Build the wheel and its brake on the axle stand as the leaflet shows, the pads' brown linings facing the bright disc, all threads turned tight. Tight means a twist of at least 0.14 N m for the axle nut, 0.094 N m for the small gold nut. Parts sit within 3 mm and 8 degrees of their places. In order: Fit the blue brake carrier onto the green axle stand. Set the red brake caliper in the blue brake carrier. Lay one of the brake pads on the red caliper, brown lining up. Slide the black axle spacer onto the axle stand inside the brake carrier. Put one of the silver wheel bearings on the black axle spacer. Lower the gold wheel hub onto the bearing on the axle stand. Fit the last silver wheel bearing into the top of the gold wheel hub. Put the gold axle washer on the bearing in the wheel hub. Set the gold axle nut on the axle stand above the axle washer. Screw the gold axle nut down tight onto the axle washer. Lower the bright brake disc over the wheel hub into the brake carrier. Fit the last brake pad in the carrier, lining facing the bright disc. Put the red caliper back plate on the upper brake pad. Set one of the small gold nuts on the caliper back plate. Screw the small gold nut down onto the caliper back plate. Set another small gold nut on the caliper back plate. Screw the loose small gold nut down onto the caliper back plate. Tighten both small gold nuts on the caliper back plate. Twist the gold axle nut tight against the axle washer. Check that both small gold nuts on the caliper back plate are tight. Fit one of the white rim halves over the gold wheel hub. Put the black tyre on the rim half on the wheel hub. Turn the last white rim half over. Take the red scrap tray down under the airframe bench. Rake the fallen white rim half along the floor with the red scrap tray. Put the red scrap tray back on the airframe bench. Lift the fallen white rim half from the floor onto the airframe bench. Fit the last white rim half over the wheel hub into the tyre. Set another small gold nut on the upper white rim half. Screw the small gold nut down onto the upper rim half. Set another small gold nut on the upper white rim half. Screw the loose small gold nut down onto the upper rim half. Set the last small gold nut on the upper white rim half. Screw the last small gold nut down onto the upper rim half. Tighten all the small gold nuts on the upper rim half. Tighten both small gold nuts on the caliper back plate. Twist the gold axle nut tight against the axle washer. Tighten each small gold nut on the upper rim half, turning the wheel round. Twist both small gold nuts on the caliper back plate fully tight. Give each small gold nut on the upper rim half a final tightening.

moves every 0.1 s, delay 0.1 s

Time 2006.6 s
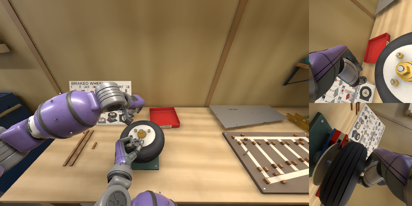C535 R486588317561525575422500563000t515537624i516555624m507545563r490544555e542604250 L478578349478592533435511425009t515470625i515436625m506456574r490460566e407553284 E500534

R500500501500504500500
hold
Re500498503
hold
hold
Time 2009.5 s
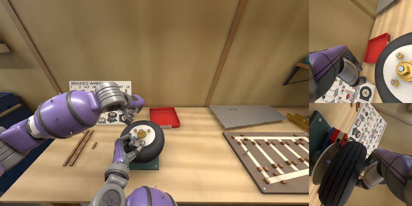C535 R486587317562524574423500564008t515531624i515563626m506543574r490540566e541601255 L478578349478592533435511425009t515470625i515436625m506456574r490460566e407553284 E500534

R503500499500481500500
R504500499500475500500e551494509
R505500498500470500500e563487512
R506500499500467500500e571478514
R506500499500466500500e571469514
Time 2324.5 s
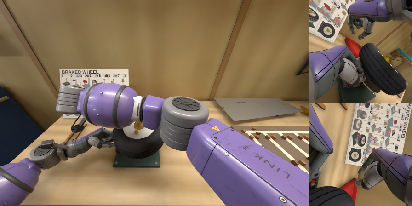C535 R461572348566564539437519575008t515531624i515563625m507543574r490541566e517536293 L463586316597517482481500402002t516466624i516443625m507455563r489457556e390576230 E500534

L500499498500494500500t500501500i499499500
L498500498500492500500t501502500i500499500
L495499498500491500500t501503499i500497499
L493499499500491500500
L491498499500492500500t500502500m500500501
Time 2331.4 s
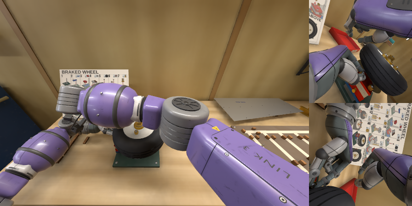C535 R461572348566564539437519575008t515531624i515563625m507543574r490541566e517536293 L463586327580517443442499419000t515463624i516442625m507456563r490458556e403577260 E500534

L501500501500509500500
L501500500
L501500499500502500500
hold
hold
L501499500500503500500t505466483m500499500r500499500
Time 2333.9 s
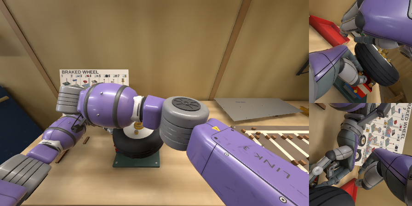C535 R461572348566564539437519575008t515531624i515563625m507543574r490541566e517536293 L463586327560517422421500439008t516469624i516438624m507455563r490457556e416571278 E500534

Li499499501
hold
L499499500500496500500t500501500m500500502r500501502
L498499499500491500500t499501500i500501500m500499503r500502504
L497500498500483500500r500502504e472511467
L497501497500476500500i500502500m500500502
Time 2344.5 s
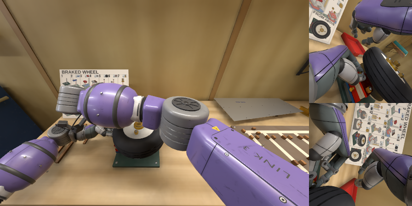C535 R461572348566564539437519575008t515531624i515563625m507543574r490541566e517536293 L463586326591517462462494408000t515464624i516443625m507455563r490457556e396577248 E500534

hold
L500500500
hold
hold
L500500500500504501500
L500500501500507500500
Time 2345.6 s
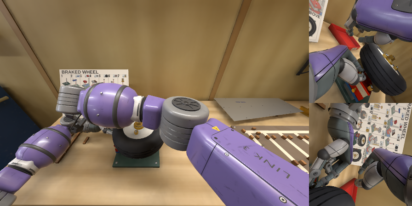C535 R461572348566564539437519575008t515531624i515563625m507543574r490541566e517536293 L463586326578517439439494421000t515464624i516443625m507455563r490457556e404576262 E500534

hold
hold
L500500500500504501500
L500500500500507501500
L501500501500511500500
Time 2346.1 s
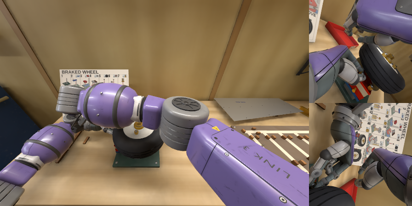C535 R461572348566564539437519575008t515531624i515563625m507543574r490541566e517536293 L463586327574517435435494424000t515464624i516443625m507455563r490457556e406575266 E500534

L502500501500513500500
L502500501500513500500
L501499500500510500500
hold
hold
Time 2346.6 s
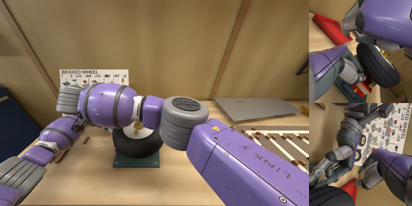C535 R461572348566564539437519575008t515531624i515563625m507543574r490541566e517536293 L463586327561517423422494437001t515464624i516443625m507455563r490457556e414571276 E500534

hold
Lt503481493i504519492
Lt500501500i500501500
Li499499500
Lt500502500i497499500
Lt500502500i499499499
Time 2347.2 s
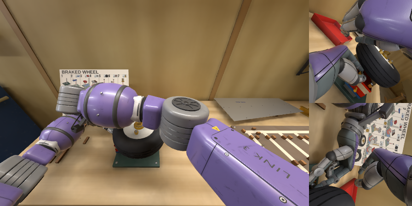C535 R461572348566564539437519575008t515531624i515563625m507543574r490541566e517536293 L463586327561517422422494438004t515466624i517440626m507455563r490457556e414571277 E500534

Lt500503500i499499499
Lt500503500i499497499m500502503r500502504
Li499497499m500501503r500503506
Li499498500m500501507r500503507
L500499500m500500505r500501505
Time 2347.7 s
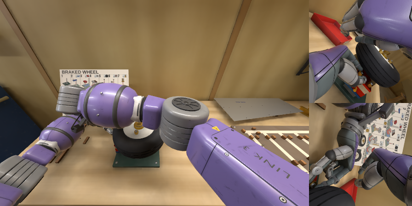C535 R461572348566564539437519575008t515531624i515563625m507543574r490541566e517536293 L463586327561517422422494438008t515470624i515437625m507456566r490459561e414571277 E500534

L500499500500498500500r500500504
L499499500500494500500i500501500m499500502
L497500499500487500500m499500502e479507477
L497500498500480500500m500500502
L496501496500472500500m500500502
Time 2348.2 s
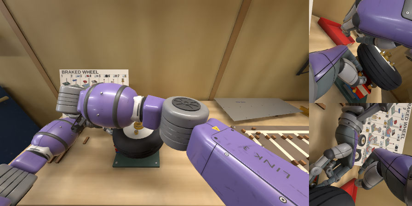C535 R461572348566564539437519575008t515531624i515563625m507543574r490541566e517536293 L463586327570517431430494428009t515470624i515436625m506457572r490460566e410573272 E500534

L496500494500466500500m500500502
L496500493500462500500m500500502
L498499493500462499500e469494436
L499499494500465499500
L500499494500468500500
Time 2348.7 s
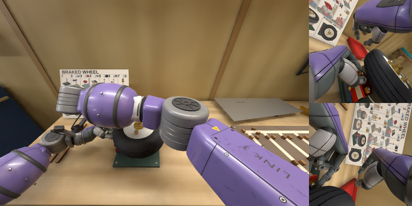C535 R461572348566564539437519575008t515531624i515563625m507543574r490541566e517536293 L462586326597518484485494401008t515470624i515436625m506457574r490460566e392575241 E500534

L500500495500474500500
L501500497501483499500
L500501499501490499500
hold
hold
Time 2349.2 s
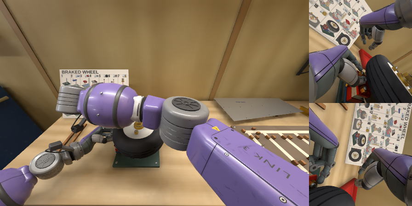C535 R461572348566564539437519575008t515531624i515563625m507543574r490541566e517536293 L462586325597517518519494402008t515470624i515436625m506457574r490460566e385567229 E500534

hold
L499499501t500501500i500499500
L497498500
L492498499
L487498498
L482498497
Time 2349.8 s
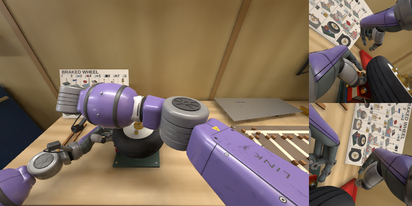C535 R461572348566564539437519575008t515531624i515563625m507543574r490541566e517536293 L461585325597517518519494402010t515471624i515436625m506457574r490460566e384567227 E500534

L480497497
L482497497
L487497498
L493499499
hold
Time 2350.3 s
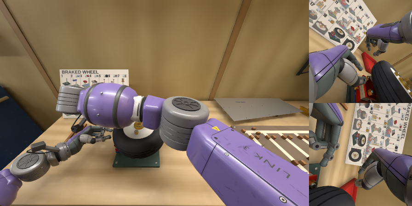C535 R461572348566564539437519575008t515531624i515563625m507543574r490541566e517536293 L452584324597517518519494402010t515471624i515436625m506457574r490460566e385568222 E500534

hold
hold
R500497500 L500497500
R500490500e499504497 L500490500e505500498
R500481500e497503493 L500481500e510500495
R500475500501500500500e496497491 L501475500e512497495
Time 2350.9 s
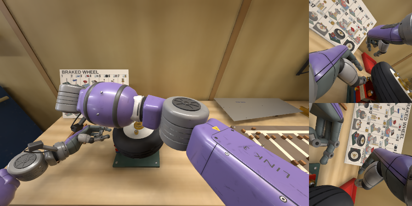C535 R461571348566564540437518575008t515531624i515563625m507543574r490541566e517538293 L451583324597517518519494402010t515471624i515436625m506457574r490460566e385569221 E500534

R500471500e495491491 L500472501501500500500e511493496
R500474500e495489491 L500474500e510491497
R500477500e495487491 L500477500e510491498
R500481499e495488490 L500480500e511492498
R500483500e495489489 L500483500499500500500e513493498
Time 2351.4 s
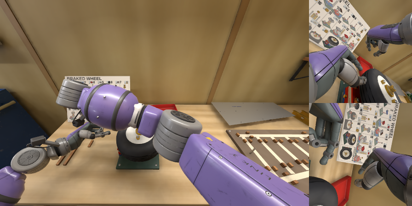C535 R461569351566564540437518576008t515531624i515563625m507543574r490541566e514545292 L452581327597517518519495402010t515471624i515436625m506457574r490460566e391577223 E500534

R500488500e496487488 L500488499e516494497
R500499500499500500500e498492493 L500498499e514501497
R500503500 Le508503499
L500503500499500500500
hold
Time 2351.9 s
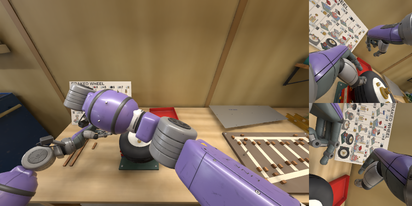C535 R461575355566564539437519575008t515531624i515563625m507543574r490541566e512550291 L451586330597517518519494402010t515471624i515436625m506457574r490460566e397585224 E500534

hold
R516497495498500503500e523503511 L504497503502502507500
R533496489496500506500e547505520 L508495506505505514500
R548495485495500509500e564502523 L510494508506506517500
R554495482494500510500e570497519 L510494507506506517500
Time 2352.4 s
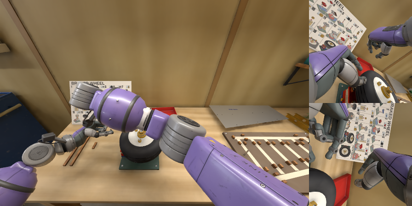C535 R467573352563568538436518575008t515531624i515563625m507543574r490541566e522551295 L453585331595526515516499401010t515471624i515436625m506457574r490460566e395582228 E500534

R558495480492500511500e574495513 L510493507506506518500
R557495480492501511500e572493506 L510494507506506517500
R558494480492501511500e573488500 L510494507506506518500
R558495480492501511500e571494492 L510495507506506518500
R558495480492500511500e567502484 L510494507506506517500
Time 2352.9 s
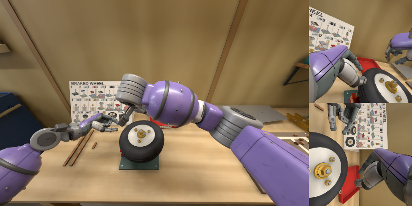C535 R494572342548582530433513573008t515531624i515563625m507543574r490541566e559548300 L458584335585553509503513401010t515471624i515436625m506457574r490460566e391576238 E500534

R558496480492500511500e564508476 L511495506506506517500
R558495480492501511500e562507470 L511495506506506518500
R558495480492501511500e561504464 L511494507506506518500
R557496481493500511500e559501458 L511495507505506517500
R556496481493500511500e553502453 L511495506506505517500
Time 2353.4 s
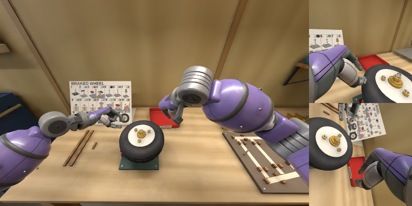C535 R523570331531593519431508572008t515531624i515563625m507543574r490541566e592551287 L462582338565576508487522403010t515471624i515436625m506457574r490460566e391572249 E500534

R557496481492500511500e550499447 L511495506506506517500
R556497481492500511500 L511496506506506517500
R557496481493501511500 L511495507506506517500
R557496481493501510500 L511496506506506518500
R548496483494500509500 L511496505506506517500
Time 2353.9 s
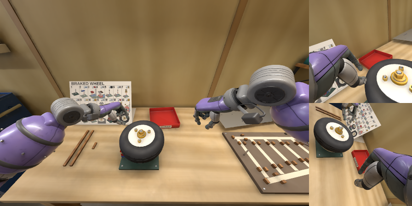C535 R552569321511599507429503571008t515531624i515563625m507543574r490541566e618548258 L467581342540591512470525408010t515471624i515436625m506457574r490460566e396570260 E500534

R539497487495500508500 L511496506506506517500
R522498493 L512496506506506517500
R508499498 L511497506506505517500
L511497506506505518500
L511497506506506518500
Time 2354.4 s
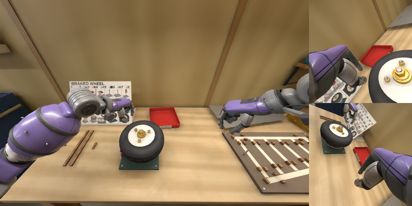C535 R568567315500600501429500571008t515531624i515563625m507543574r490541566e625538240 L472579345512597520453523415010t515471624i515436625m506457574r490460566e402568271 E500534

L512497506505506517500
L511497505505506517500
L511497505506506517500
L510498505506505515500
L506499503503503509500
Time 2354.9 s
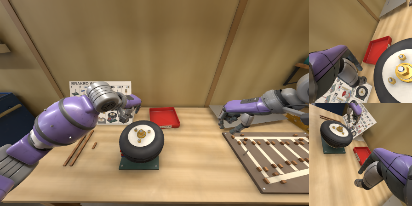C535 R568567315501600500429500571008t515531624i515563625m507543574r490541566e626538240 L477577348484594530438514423010t515471624i515436625m506457574r490460566e410564281 E500534

L502499501
hold
L500500500
R498500501t500499500i499501500
R487497507505498498500
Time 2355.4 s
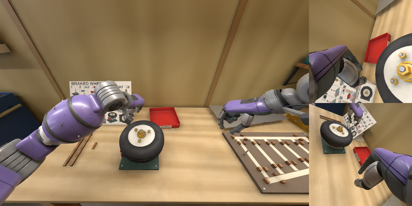C535 R568567315501600500429500571008t515531624i515563625m507543574r490541566e626538240 L478577349477592533435511425010t515471624i515436625m506457574r490460566e412563283 E500534

R474494514510496495500i500501500
R465493518513494493500
R460492520515493492500
R459493519516493491500 L499499501
R459494516516493491500 L498498501
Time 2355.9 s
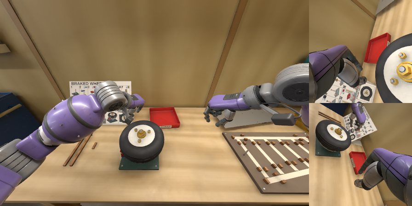C535 R555564323509598517424495565009t515530624i515564625m507543574r490541566e620546253 L478577349477592533435511425010t515471624i515436625m506457574r490460566e412563283 E500534

R459495512516493492500 L495496502
R460496509516494492500 L493495502
R459498505517493492500e477509528 L492493503
R461499502516493492500 L491492504
R460501499516493492500 L492492504
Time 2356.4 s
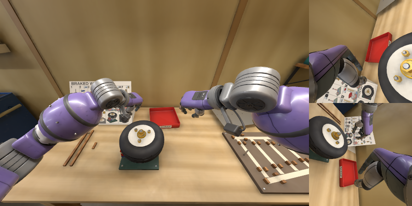C535 R534562330520587546416491553009t515530624i515564625m507543574r490541566e608553271 L476575350477592533435511425010t515471624i515436625m506457574r490460566e411562283 E500534

R461502497516494492500 L493493504
R461507493516493491500 L495497502
R462510490516493491500 L497498501
R463515487516493492500
R462520484517493492500
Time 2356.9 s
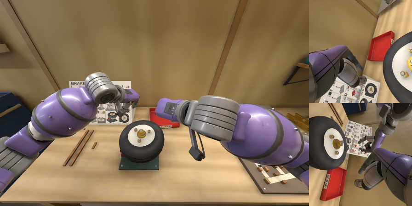C535 R514563328525566571409492540009t515530624i515564625m507543574r490541566e593559282 L472572352477592533435511425010t515471624i515436625m506457574r490460566e409560283 E500534

R462527480516493492500
R463530477516493492500 L501500500
R465533475515494492500e472526495 L504503498
R466535474515494492500e473525493 L507506497
R472531477513494493500e477522492 L510509496
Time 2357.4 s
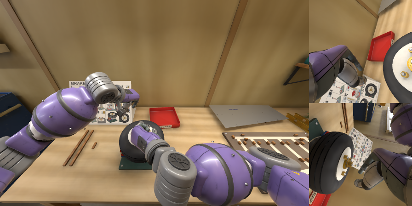C535 R494576318523540589404496526009t515530624i515564625m507543574r490541566e577573283 L473572352477592533435511425010t515471624i515436625m506457574r490460566e410560283 E500534

R477526481510495495500e482519493 L511511495
R487514489506497497500e489510496 L510508495
Re496502498 L507506496
L505504498
hold
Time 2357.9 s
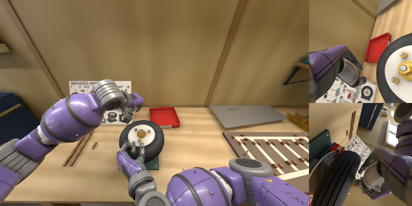C535 R484586311519524595402500520009t515530624i515564625m507543574r490541566e569581280 L478576349477592533435511425010t515471624i515436625m506457574r490460566e412563283 E500534

R500500500
hold
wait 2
R500500501
hold
hold
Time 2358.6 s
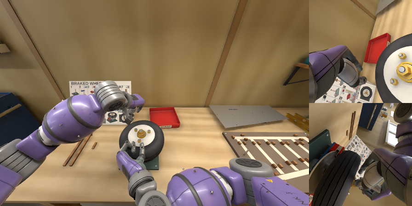C535 R484586311519524595402500520009t515530624i515564625m507543574r490541566e570581280 L478577349477592533435511425010t515471624i515436625m506457574r490460566e412563283 E500534

hold
R501502506501501503500
R502504512501501505500
R503504514
R503502512
R501501507
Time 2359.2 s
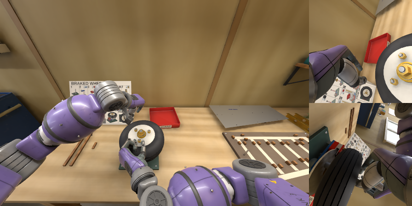C535 R485587315519524595402496521009t515530624i515564625m507543574r490541566e572581280 L478577349477592533435511425010t515471624i515436625m506457574r490460566e412563283 E500534

hold
R500500500
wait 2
R500501500
R499501500
R499501500
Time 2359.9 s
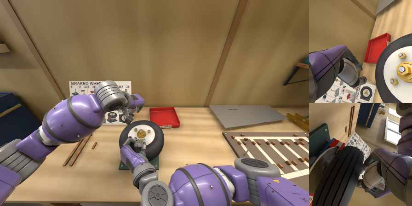C535 R485587317519524595402496520009t515530624i515564625m507543574r490541566e573580280 L478577349477592533435511425010t515471624i515436625m506457574r490460566e412563283 E500534

R499501500
hold
hold
hold
Rt500505500i500495500
hold
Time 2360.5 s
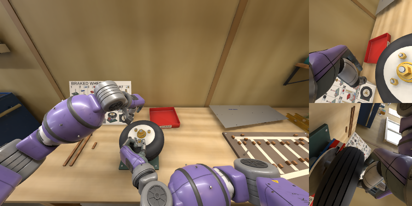C535 R485588317519524595402496520009t515530624i515563625m507543574r490541566e572580280 L478577349477592533435511425010t515471624i515436625m506457574r490460566e412563283 E500534

Rt500505500i500494500
Rt501500500i501494500
Rt500499500i501494500
Rt501507498i501494498r500500499
R500500501t501515495i502489495m500500497r500500497
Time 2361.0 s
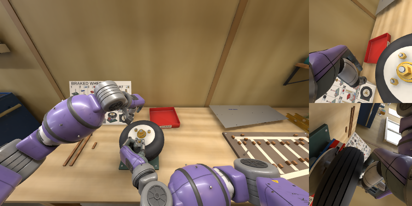C535 R485588317519524595402496520004t515532625i516557627m507543574r490541566e572580280 L478577349477592533435511425010t515471624i515436625m506457574r490460566e412563283 E500534

Rt502521493i503484493
Rt502519493m500500497r500500497
Rt502518494m500500497r500500497
Rm500500497
Rm500500497r500500497
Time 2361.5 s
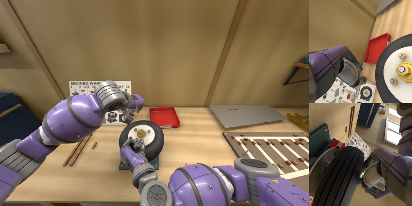C535 R485588317519524595402496520001t515534624i517557626m507544570r490541561e572580280 L478577349477592533435511425010t515471624i515436625m506457574r490460566e412563283 E500534

hold
R500500500500501500500t503526490i504475488m500500497r500501497
R500500500500503500500t504533484i506468482m500500497
R499500500500505500500t504534484m500500497r500501498
R498500501500507500500i507467482m500501498r500501498
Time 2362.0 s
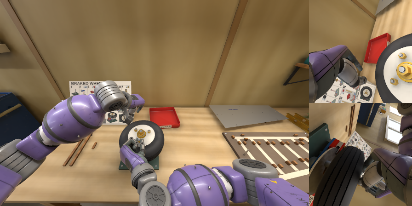C535 R485588317521524595403496523000t515535624i516556625m507544565r490542557e572581280 L478577349477592533435511425010t515471624i515436625m506457574r490460566e412563283 E500534

R498500501500509500500m500501498r500501499e482505501
R498500501500510500500i507468482r500501499
R498500501500510500500t505535483
R499500501500510500500
R499500501501509500500
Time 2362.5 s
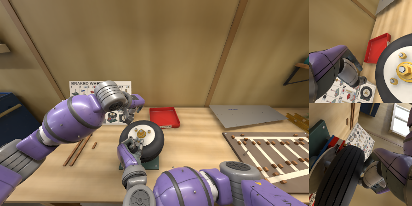C535 R485588317536525590408496538001t514534624i516556625m507545563r490543556e563584279 L478577349477592533435511425010t515471624i515436625m506457574r490460566e412563283 E500534

R500500500500506500500
R500500500500504500500
L500500500
hold
hold
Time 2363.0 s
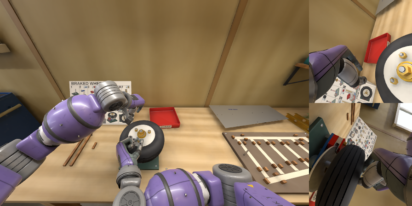C535 R485588317543524587411495545001t514534624i516555625m507545563r490543556e557586279 L478577349477592533435511425010t515471624i515436625m506457574r490460566e412563283 E500534

R500499500500502500500t506537481i507467481
R500499501500504500500t506538481
R499499501500507500500
R499499501500509500500e483507494
R499499501500508500500e485509491
R500500501500506499500
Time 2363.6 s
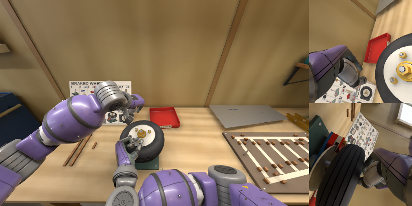C535 R484588317550524583415495552001t515534624i516555625m507545563r490543556e553587277 L478577349477592533435511425010t515471624i515436625m506457574r490460566e412563283 E500534

hold
R501500500500502500500e497503497
hold
hold
R500499500500502500500e496503497
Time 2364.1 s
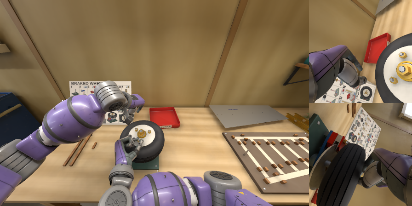C535 R485588317555524580418496557001t515534624i516556625m507545563r490543556e550590275 L478577349477592533435511425010t515471624i515436625m506457574r490460566e412563283 E500534

R500499501500504500500e492506493
R500500501500507500500e487507491
R500500501500509500500
R499500501500508499500e485506491
R500500501500506499500
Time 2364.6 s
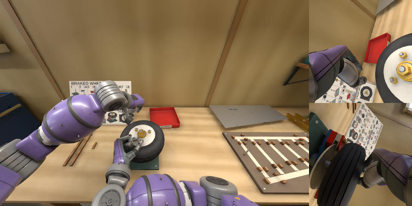C535 R484588318561525575423495564001t515534624i516555625m507545563r490543556e545592272 L478577349477592533435511425010t515471624i515436625m506457574r490460566e412563283 E500534

R501500500500504500500
Rt507538480
hold
hold
R501500500500502500500e497503494
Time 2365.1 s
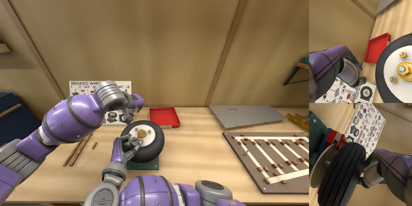C535 R484587317565524572427496568001t515534624i516556625m507545563r490543556e542593270 L478577349477592533435511425010t515471624i515436625m506457574r490460566e412563283 E500534

R500500501500504500500e493505491
R500500501500506500500
R500500501500507500500
R501500501500507500500
R501500501500506500500
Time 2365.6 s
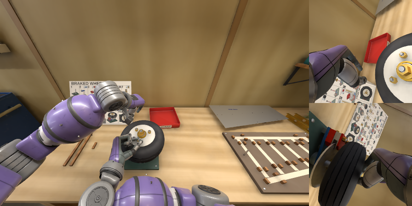C535 R484588318570524567432496573001t515534624i516556625m507545563r490543556e538594268 L478577349477592533435511425010t515471624i515436625m506457574r490460566e412563283 E500534

hold
hold
hold
R501500500t503520493i503482493
Rt500499500i500499500
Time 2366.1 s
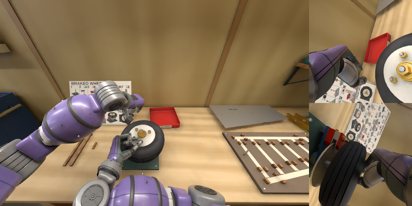C535 R484588318573524564435496576001t515534624i516556625m507545563r490543556e536594267 L478577349477592533435511425010t515471624i515436625m506457574r490460566e412563283 E500534

Ri500501500
Rt500499500i500501500
R500500500t500499499i500501499
Rt500498499i500502499
Rt500496500i499505500m500500502r500499504
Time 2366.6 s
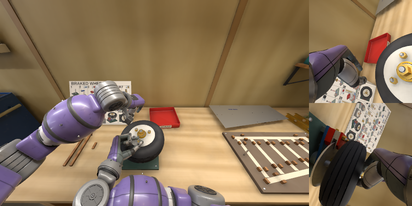C535 R484588318573524563436496576005t515531624i516559625m507545563r490543556e536594267 L478577349477592533435511425010t515471624i515436625m506457574r490460566e412563283 E500534

Rt500498500i499505500m500499507r500499505
Ri499503500m500500505r500499505
Rt500501500i499502500m499500503r500499505
R500499500m499500502r500499505
Rr500499504
